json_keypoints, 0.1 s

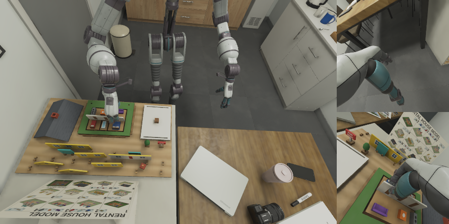R 479 -401 843, -6 -4 -100, 98 -20 -5, 0, tips 21 49 153, 33 69 155, 9 69 155. L 304 390 620, -14 -9 -99, -99 -3 15, 119, tips 22 14 152, 30 -130 154, 6 -130 154. Base. Camera 964 -267 1661, -49 17 -85, 20 98 8
{"right": {"points": [486.1, -395.4, 962.9, 469.2, -398.5, 843.7, 488.7, -402.6, 842.7], "thumb": [21.3, 48.5, 152.9], "index": [33.0, 68.9, 154.5], "middle": [9.3, 68.9, 154.5]}, "left": {"points": [321.3, 401.1, 738.5, 235.3, 388.2, 630.4, 372.7, 392.3, 610.0], "thumb": [21.5, 13.6, 151.9], "index": [29.9, -129.6, 153.6], "middle": [5.8, -130.1, 154.5]}, "base": [0.0, 0.0, 0.000]}

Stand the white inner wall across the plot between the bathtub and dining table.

{"right": {"points": [461.7, -393.9, 956.8, 459.4, -397.8, 836.5, 479.0, -401.9, 837.9], "thumb": [24.5, 76.0, 141.5], "index": [30.9, 56.4, 149.8], "middle": [7.3, 55.1, 147.6]}, "left": {"points": [321.1, 401.2, 738.7, 235.2, 388.3, 630.7, 372.6, 392.4, 610.3]}, "base": [-0.1, 0.0, 0.000]}
